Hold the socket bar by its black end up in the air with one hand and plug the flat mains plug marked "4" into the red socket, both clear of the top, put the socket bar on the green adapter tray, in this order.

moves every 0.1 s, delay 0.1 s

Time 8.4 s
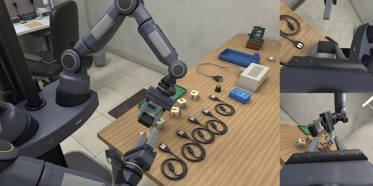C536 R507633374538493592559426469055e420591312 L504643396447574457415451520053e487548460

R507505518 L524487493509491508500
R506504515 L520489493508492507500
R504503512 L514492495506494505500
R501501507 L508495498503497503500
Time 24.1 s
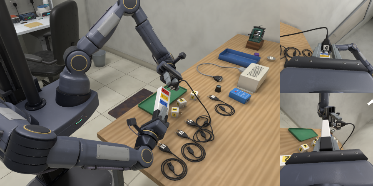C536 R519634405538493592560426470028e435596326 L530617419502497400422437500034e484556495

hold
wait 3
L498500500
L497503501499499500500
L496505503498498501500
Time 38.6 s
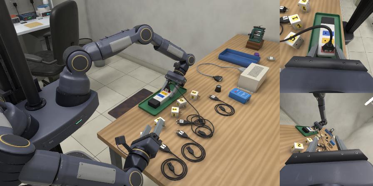C536 R511635387539493592560426469060e427594317 L533674482447564444427500569053e500593500

hold
hold
hold
hold
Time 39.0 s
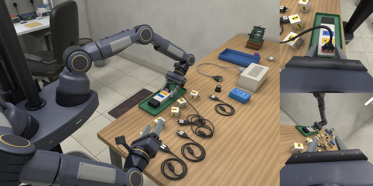C536 R511635387539493592560426469060e427594317 L533674482447564445427500569066e500593500

hold
L499496501
L502483504
L507469508501499499500
L510459510504496497500
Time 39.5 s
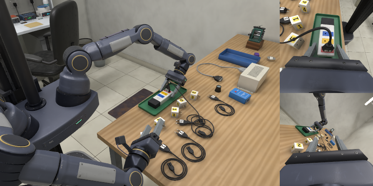C536 R511635387539493592560426469060e427594317 L534671483447564444427500569067e499592500

L511455511507493495500
L511454511509491494500
L511458510509490493500
L510463509508490493500
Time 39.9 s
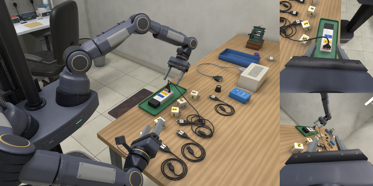C536 R511635387539493592560426469060e427594317 L539653487457572446421498562067e495578500

L507471507507492495500
L504482504504496497500e493489501
L501492501502499499500
hold
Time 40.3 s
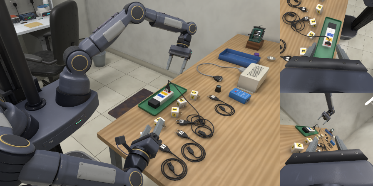C536 R511635387539493592560426469060e427594317 L543640490469581450415499552067e490567499

hold
hold
L498497493501494500500
L498495486503489501500
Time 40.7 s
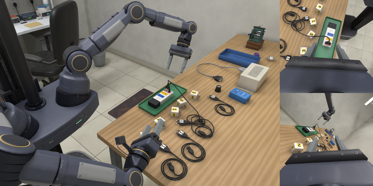C536 R511635387539493592560426469060e427594317 L543640490468581450415499552067e490567499

L498494481505486501500
L499494479505484501500
L499493479505483501500
L498494480505483502500
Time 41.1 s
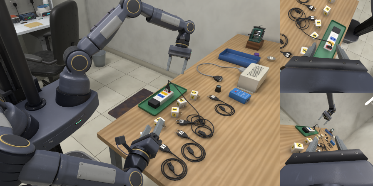C536 R511635387539493592560426469060e427594317 L543638483477583450406494534067e485559496

L498494479505483502500
L499494479505483501500
L499495479505484501500
L499497480505484501500
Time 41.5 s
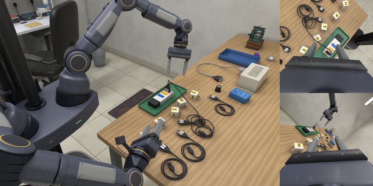C536 R511635387539493592560426469060e427594317 L543636474488587452401490508067e480550492

L499499480505483501500
L499501479505483502500
L499502479505483502500
L500504480505484501500
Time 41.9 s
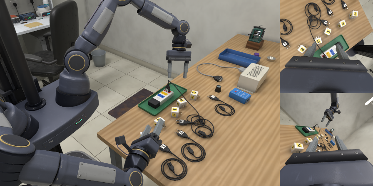C536 R511635387539493592560426469060e427594317 L543636465497590457402488482067e477544487

L500505480505484501500
L500507480505483502482
L501509479505483502500
L501510479505483501500
